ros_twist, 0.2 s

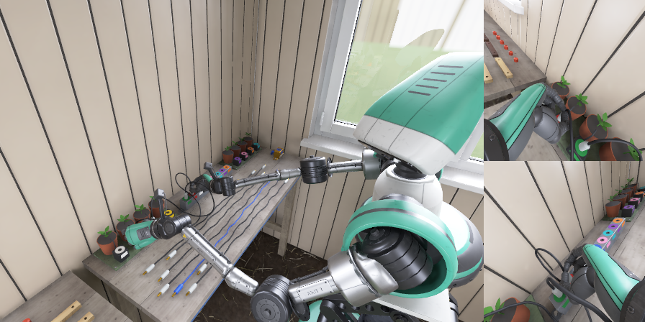R 779 22 73, 72 43 -54, 48 -87 -4, 0, tips 17 41 105, 20 55 106, 6 46 62, -10 43 56, -22 42 51. L 768 303 88, 71 -41 -57, -46 -88 7, 0, tips 18 -40 107, 19 -53 108, 6 -46 63, -11 -44 55, -23 -42 50. Base. Camera 144 680 734, 44 -75 -50, -85 -52 3

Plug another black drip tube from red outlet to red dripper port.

right_twist: {linear: {x: 0.000, y: 0.000, z: 0.000}, angular: {x: 0.00, y: 0.00, z: 0.00}}
right_gripper: {position: 0.000}
right_thumb: {thumb_x: 0.000, thumb_y: 0.000, thumb_z: 0.000}
right_index: {index_x: 0.000, index_y: 0.000, index_z: 0.000}
right_middle: {middle_x: 0.000, middle_y: 0.000, middle_z: 0.000}
right_ring: {ring_x: 0.000, ring_y: 0.000, ring_z: 0.000}
right_little: {little_x: 0.000, little_y: 0.000, little_z: 0.000}
left_twist: {linear: {x: 0.008, y: -0.003, z: 0.058}, angular: {x: 0.04, y: -0.11, z: 0.00}}
left_gripper: {position: 0.000}
left_thumb: {thumb_x: 0.000, thumb_y: 0.000, thumb_z: 0.000}
left_index: {index_x: 0.000, index_y: 0.000, index_z: 0.000}
left_middle: {middle_x: 0.000, middle_y: 0.000, middle_z: 0.000}
left_ring: {ring_x: 0.000, ring_y: 0.000, ring_z: 0.000}
left_little: {little_x: 0.000, little_y: 0.000, little_z: 0.000}
cmd_vel: {linear: {x: 0.000, y: 0.000}, angular: {z: 0.00}}
